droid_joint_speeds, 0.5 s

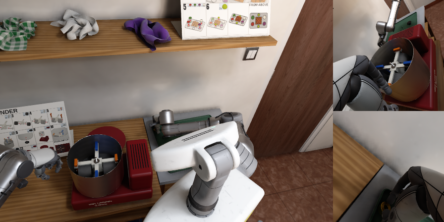R joints 31 61 -57 95 23 -59 84, 655 -437 838, 0 0 -100, 89 -45 0, 4, tips 18 38 122, 18 67 123, 7 48 68, -11 46 61. L joints 51 67 -35 125 97 -70 -20, 552 194 1128, 9 1 -100, -13 99 0, 10, tips 15 -32 134, 16 -70 136, 7 -46 80, -11 -43 71. Torso joints 806. Base. Camera -50 270 1915, 49 -55 -67, -69 -72 7

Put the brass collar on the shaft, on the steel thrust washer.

[-0.01, 0.01, 0.00, 0.02, -0.01, -0.01, 0.01, 1.00, 0.000, 0.000, 0.000, 0.000, 0.000, 0.000, 0.000, 0.002, -0.002, 0.000, 0.000, 0.000, 0.00, 0.00, 0.00, 0.00, 0.00, 0.00, 0.00, 0.90, 0.000, 0.000, 0.000, 0.000, 0.000, 0.000, 0.000, 0.000, 0.000, 0.000, 0.000, 0.000, 0.000, 0.000, 0.000, 0.000]
